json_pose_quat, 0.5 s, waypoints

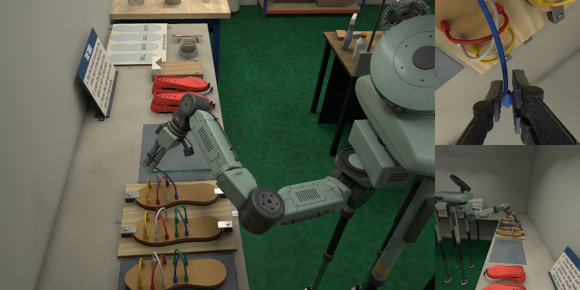R 833 -142 165, 58 9 -81, 46 78 42, 10. Base. Camera 736 752 1027, -9 -74 -66, -99 10 3
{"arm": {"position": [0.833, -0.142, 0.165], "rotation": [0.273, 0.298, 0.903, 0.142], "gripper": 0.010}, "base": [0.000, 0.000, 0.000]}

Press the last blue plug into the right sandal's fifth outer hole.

{"arm": {"position": [0.738, -0.178, 0.164], "rotation": [0.278, 0.638, 0.669, 0.261], "gripper": 0.000}}
